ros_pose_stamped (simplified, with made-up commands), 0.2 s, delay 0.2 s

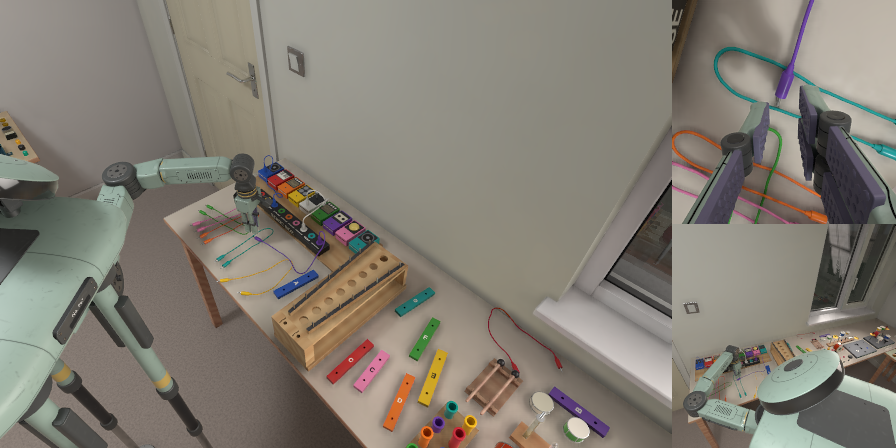R 642 -289 74, 0 0 -100, -96 27 0, 22. Base. Camera -392 -653 1108, 71 5 -70, 7 -100 -1
pose: {position: {x: 0.6419, y: -0.2887, z: 0.0742}, orientation: {x: -0.603, y: 0.798, z: 0.000, w: 0.001}}
gripper: {position: 0.0221}
base: {forward: 0.0000, left: 0.0000, turn_left: 0.000}

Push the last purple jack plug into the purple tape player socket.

pose: {position: {x: 0.6361, y: -0.3003, z: 0.0643}, orientation: {x: -0.550, y: 0.835, z: 0.001, w: 0.001}}
base: {forward: -0.0001, left: -0.0002, turn_left: 0.000}
